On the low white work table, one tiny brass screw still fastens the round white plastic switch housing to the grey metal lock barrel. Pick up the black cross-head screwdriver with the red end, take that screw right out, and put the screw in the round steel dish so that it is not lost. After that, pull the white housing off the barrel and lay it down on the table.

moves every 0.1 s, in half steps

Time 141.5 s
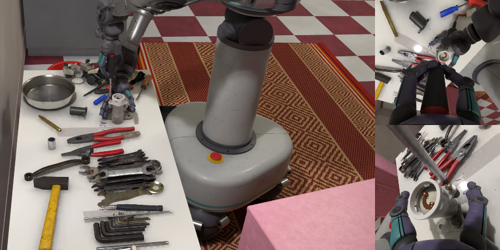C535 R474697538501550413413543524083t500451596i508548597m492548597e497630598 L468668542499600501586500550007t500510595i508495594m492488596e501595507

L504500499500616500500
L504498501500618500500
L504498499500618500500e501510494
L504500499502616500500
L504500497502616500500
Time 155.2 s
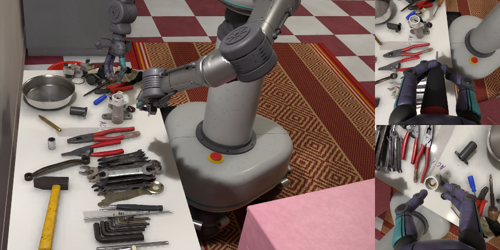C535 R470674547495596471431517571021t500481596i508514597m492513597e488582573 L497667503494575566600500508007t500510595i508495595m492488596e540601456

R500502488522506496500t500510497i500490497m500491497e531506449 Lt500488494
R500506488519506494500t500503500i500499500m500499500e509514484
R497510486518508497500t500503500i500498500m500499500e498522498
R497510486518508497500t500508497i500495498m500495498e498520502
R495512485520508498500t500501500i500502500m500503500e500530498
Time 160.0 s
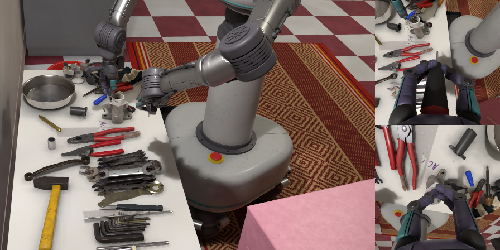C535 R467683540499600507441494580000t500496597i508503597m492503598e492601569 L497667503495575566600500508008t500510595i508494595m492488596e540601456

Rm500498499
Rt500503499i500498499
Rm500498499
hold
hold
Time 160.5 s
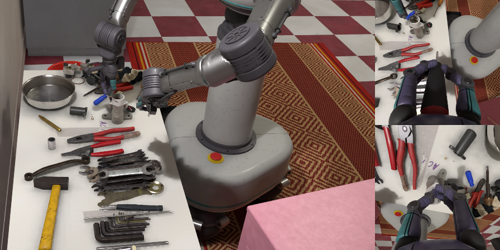C535 R467683540499600507441494580000t500497596i508502597m492502597e492601569 L497667503495575566600500508008t500510595i508494595m492488596e540601456

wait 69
Li500505497
hold
hold
hold
hold
hold
hold
hold
hold
hold
hold
hold
hold
Lt500487494m500517492
hold
hold
hold
hold
hold
hold
hold
hold
hold
hold
hold
hold
hold
hold
hold
hold
hold
hold
hold
hold
hold
hold
hold
hold
hold
hold
hold
hold
hold
Li500504498
hold
hold
hold
hold
hold
hold
hold
hold
hold
hold
R496498503495488507500
R491498506492474514500t500500499i500500499m500500499
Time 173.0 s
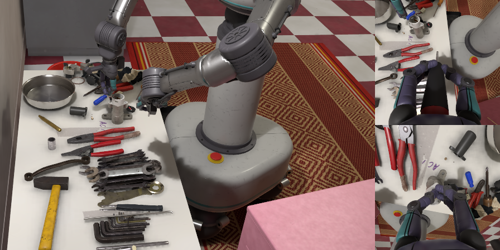C535 R467683540497600505438494578000t500497596i508502597m492502597e491600569 L497667503495575566600500508008t500511595i508494594m492488596e540601456

R487500509490470514500t500496500i500504500m500504500
R487500507488472514500t500493500i500507500m500507500
R487498507489472516500
R487498507491470516500m500505500
R487500507491470516500
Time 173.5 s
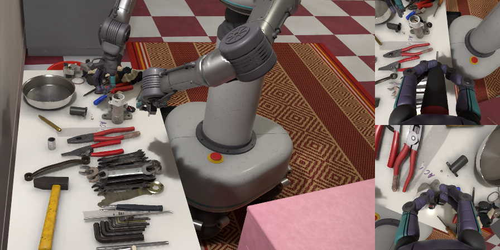C535 R463682541483598493420490559007t500490596i508508597m492508597e490595570 L497667503495575566600500508008t500511595i508494594m492488596e540601456

R487500507489470516500
R487498507489470516500
R489500506490472514500
R489502506490472514500
R487504507491470516500
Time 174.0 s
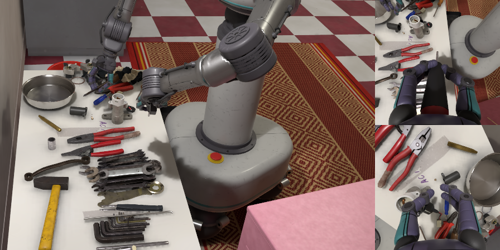C535 R459682543473593477408482536009t500490596i508509597m492510597e491593568 L497667503495575566600500508008t500511595i508494594m492488596e540601456

R486510503491470516500e504516497
R487520498488472514500
R487530498488472514500
R489540496491472516500e497554525
R495550495494480511500e497566535
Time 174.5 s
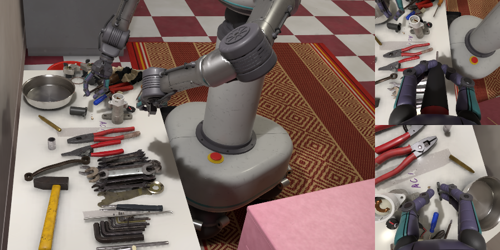C535 R455689542468586461405470511009t500490596i508509597m492510597e491602570 L497667503495575566600500508008t500511595i508494594m492488596e540601456

R501556496497490505500e503572538
R504548497498496502500e508562533
R504536499
R506526497
R504520499
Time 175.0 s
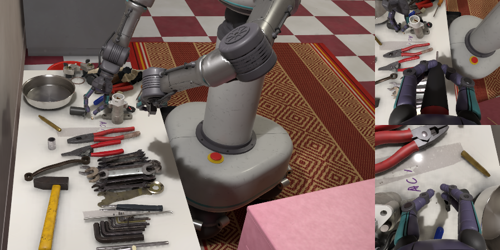C535 R456701541468585458405468507009t500490596i508509597m492510597e493617578 L497667503495575566600500508008t500511595i508494594m492488596e540601456

R500510502
hold
hold
hold
R500508500e513514493
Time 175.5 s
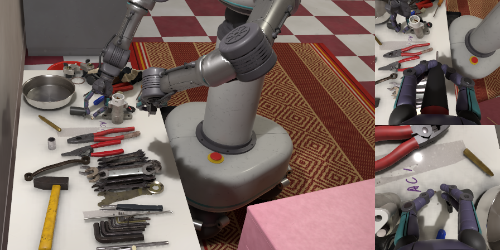C535 R456702541468585458406468508009t500490596i508509597m492510597e494620579 L497667503495575566600500508008t500511595i508494594m492488596e540601456

R500516498e524528489
R502514498e525528491 Lt500486493i500503499
R504510497
R504506497
R502506500
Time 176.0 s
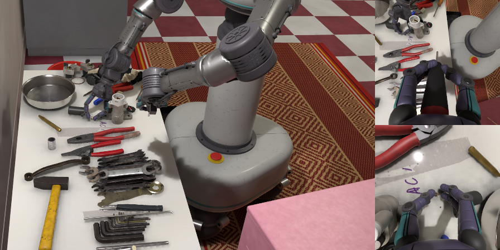C535 R456705540468585458406468507007t500492595i508509597m492510597e500625577 L497667503495575566600500508008t500510595i508494595m492488596e540601456

hold
Rt500496501
Rt500495502
Rt500494502
Rt500494503
Rt500493503
Rt500492503
R501502504
Rt500491503
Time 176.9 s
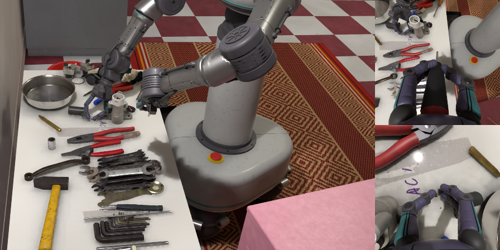C535 R456705540468585458405468507006t500492595i508509597m492510597e500626577 L497667503495575566600500508008t500510595i508494595m492488596e540601456

R501502504
Rt500491503
Rt500499502i500497500m500497500
Rt500502501i500495500m500495500
Rt500503501
Rt500503501i500495500m500495500
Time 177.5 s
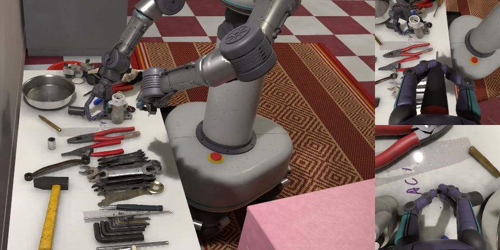C535 R456705540468585458405468507000t500494595i508506597m492506597e500626577 L497667503495575566600500508008t500510595i508494595m492488596e540601456

Rt500503501i500495500m500495500
Rt500499500i500499499m500498499
Rt500500499i500499499m500498499
Rt500501499i500499499m500497499
hold
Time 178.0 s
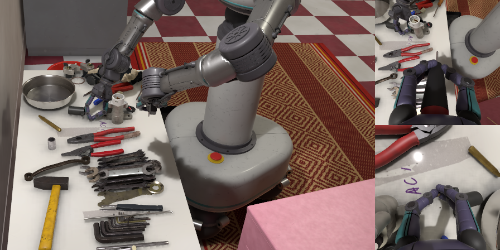C535 R456705540468585458406468507000t500495595i508503596m492506597e500626577 L497667503495575566600500508008t500510595i508494595m492488596e540601456

hold
R501500504
R501496504
R499492506
R499488504i500499500
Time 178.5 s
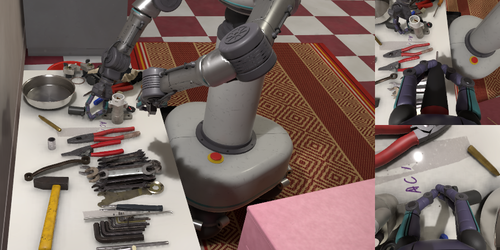C535 R456705541468585458405468507000t500496595i508503596m492505597e498624578 L497667503495575566600500508008t500510595i508494595m492488596e540601456

R501486504
R500482500e473482532
R499484496e483490526
hold
hold
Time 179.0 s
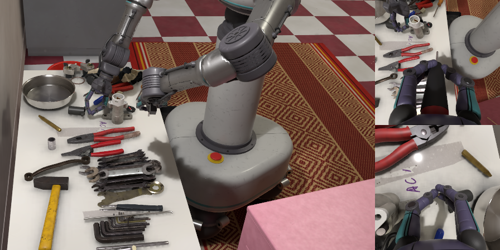C535 R455701541468585458406468507000t500496596i508503596m492505597e493620583 L497667503495575566600500508008t500510595i508494595m492488596e540601456

hold
R499486506e488496531 L503504514
R494470509e475486552 L503510528502500500500
R488462510498504500500e476480547 L503514536
R486470513494516499500 L503520550504500501500
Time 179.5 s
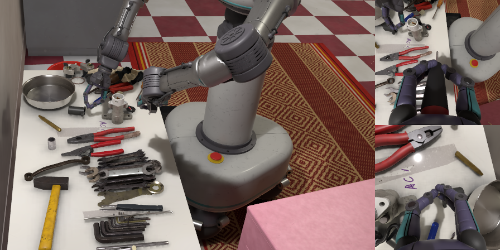C535 R454696542468585458406468509000t500496596i508503596m492505597e489618591 L498669508495574567600499508008t500510595i508494595m492488596e538603457

R481480520489528498500 L505526570506500501500
R480488522485532497500 L507528580506500501500
R481492520485534497500 L508530582506500501500
R483494519487534498500 L506532582506500501500
R481494520487534498500 L506532582506500501500i500505498
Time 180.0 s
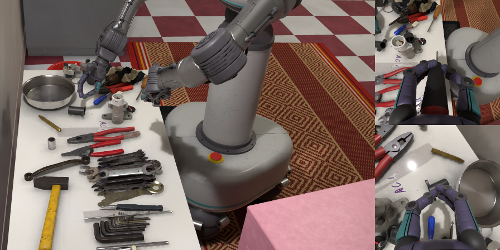C535 R449692547458581459411473537000t500496596i508503596m492505597e490621600 L499676527495570571600499508008t500510595i508494595m492488596e527610466

R481494520485534497500t500502500 L506536576506500501500t500484491i500507497m500519491
R483494519487534496500 L506542564504500501500t500482489i500508496m500520489
R483494519487534498500 L504548540502500502500t500481489i500508496m500521489
R483494518487534498500 L501548516
R481494518487534498500 L503540504t500487494i500503499m500517492
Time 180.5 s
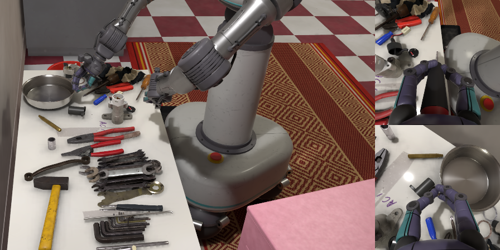C535 R443690553447577465429483569000t500496596i508503597m492505597e493625605 L500688543494567574600500508007t500510595i508495595m492488596e524622477

R481494520487534498500 L502530500
R483494519485534497500 L502516500
R481492518485534497500 L500506500500498500500m500516492
R481494518487534496500
R481498518487532498500
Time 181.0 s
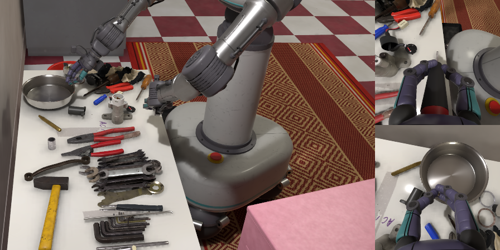C535 R438689558439575474455495589000t500496596i508503597m492505597e494627606 L500693543494567574600500509008t500510595i508494595m492488596e526626479

R478518523490524500500
R476538525494516499500
R481538520498508498500
R494540513501502496500 Lt500488494m500516493
R494526509500500498500e515500420
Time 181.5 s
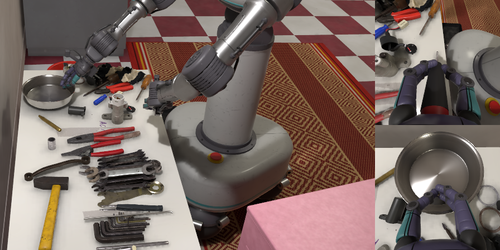C535 R433697564438575479468500595000t500496596i508503597m492505597e497629594 L500693543494567574600500509008t500510595i508494595m492488596e526626479

R491504506499502504500e510498447
Re505498483
hold
R500498502 L502500500
hold
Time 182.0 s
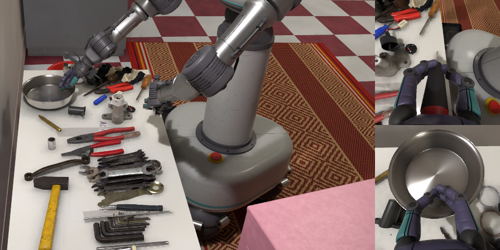C535 R432698564436574479468500595000t500496596i508503597m492505597e498629587 L500693543494567574600500509008t500510595i508494595m492488596e526626478

hold
Rt500501499m500499500 L500512492t500490496i500502499m500513495
Rt500501500 L501526482t500493497i500499500m500510496
Rt500499500i500501500m500501500 L503530481t500495498i500498500m500509496
L503528485t500497499i500497501m500508497
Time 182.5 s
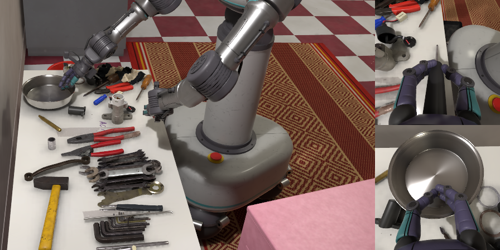C535 R431698564436574479469500595000t500496596i508503597m492505598e498629587 L500697540494567574600500509009t500511595i508493595m492488596e529629479

Rt500499500i500502500m500501500 L502528487t500498499i500497501m500506498
Rt500498500i500502500m500501500 L500528490
Rt500496500i500504500m500504500 L500528492t500498499i500499500m500505498
Rt500493500i500507500m500507500 L501524496i500501500
Rt500493500i500508500 L502514498i500501500
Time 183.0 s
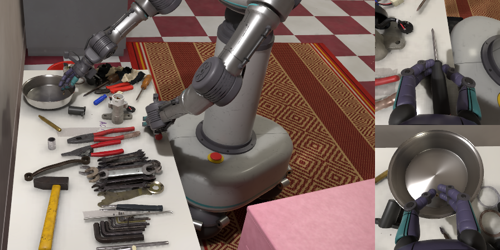C535 R431698565436574479469500595005t500491596i508507596m492509597e498629587 L500704538494567574600500509011t500512596i508491596m492488596e532634483

L502506500t500498499i500501500m500503499
Rm500502499 Lt500499500i500501500m500501500
Lt500501500i500499500m500500501
Lm500499501
Lt500501500i500498500m500498501
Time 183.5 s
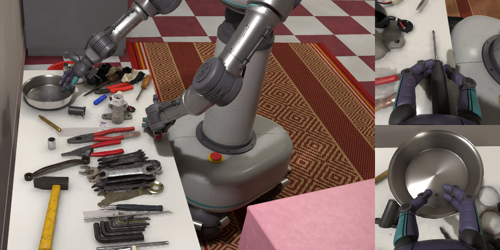C535 R432698565436574479469500595015t500487596i508513597m492513597e498629587 L500705538494567574600500509013t500513596i508490596m492488596e532634483

Lt500501500i500498500
Lt500503500i500496500m500495501
Lt500506500i500493500m500491501
Lt500506500i500493501m500489501
Lt500504500m500488502
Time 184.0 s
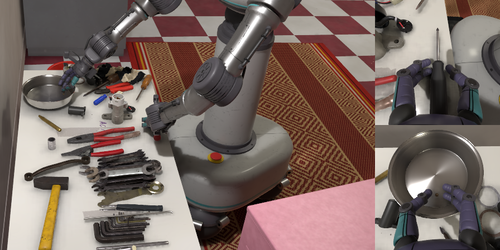C535 R432698565436574479469500595015t500486596i508513597m492513596e498629587 L501705538494567574600500509020t500518596i508485596m492487595e532634483

L500504498500500500500m500487502
Lm500486502
Li500499500m500485503
Lm500485503
Lm500485503
Lm500484503
Lm500483503
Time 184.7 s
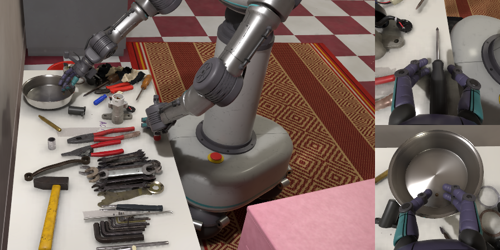C535 R432698565436574479469500595015t500486596i508513597m492513596e498629587 L501705538494566574600500508027t500520596i508481597m492483595e532634483

R502500500500498498500t500498500i500502500m500502500 L500502500m500482503
R502492500501498496500t500495500i500505500m500505500 L499492496m500482503
R504476501500500500500t500492500i500508500m500508500e474486578 L499480494m500483502e501488482
R507466503t500489500i500511500m500511500e480484575 L501472494m500498500e502484477
R515454503t500488500i500512500m500512500e488486574 L502456487m500511499
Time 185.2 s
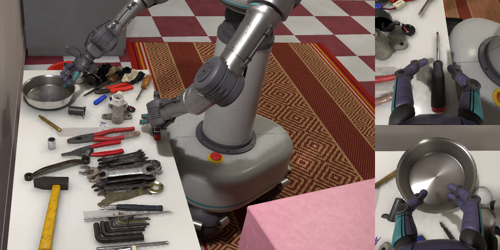C535 R432693565437575479468500595029t500479596i508520597m492520597e494627600 L501701536494567574600500509035t500520596i508481597m492467598e533632480

R522432500t500489500i500512500m500512500e491480581 L502436479500498500500t500502500i500497500m500511499
R541428492502496498500e495478572 L506430466498490498500t500506500i500494500m500504499
R565444479503490493500 L511436453495480497500m500500499
R580464470504488491500m500502500 L514448446495474495500t500504500
R585478465504486491500 L514460444495470495500
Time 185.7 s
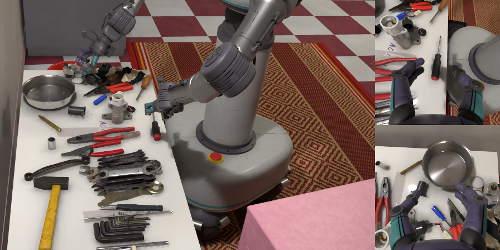C535 R448678560442578477462499593051t500469596i508531597m492531597e493622617 L503683524484570570597498525039t500526596i508475597m492475597e534616465

R587484465504486489500 L514464444495468495500
R587484465504486489500 L514466444495468495500
R587484465504486491500 L514466444493468495500
R585484465504488491500 L513466442493468495500
R581490466504488489500 L513466442493468495500
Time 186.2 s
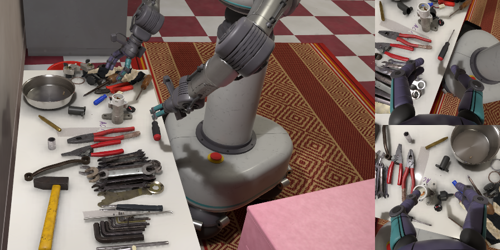C535 R470674552451583474452499588051t500469596i508531597m492531597e494623617 L506675510469574559586496551039t500526596i508475597m492475597e538599456

R574500463504488489500 L516468444493468495500
R547518471503492493500 L515470448493470495500
R510536480502496498500 L512472455495474495500
R494532489 L507482470497484496500
R495516497 L504492489498494500500
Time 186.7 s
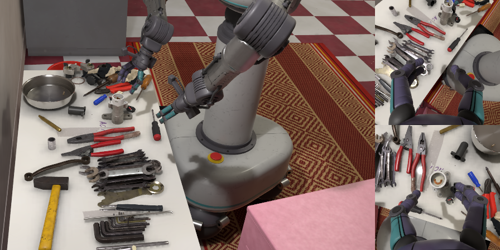C535 R479679545458586473446500584051t500469596i508531597m492531597e495627610 L509667497458578547570495571039t500526596i508475597m492475597e544587453

L502498498
hold
hold
R493514495t500501500i500498500m500498500
R486528490t500505499i500496500m500496500
R486532490t500501500i500499500m500499500
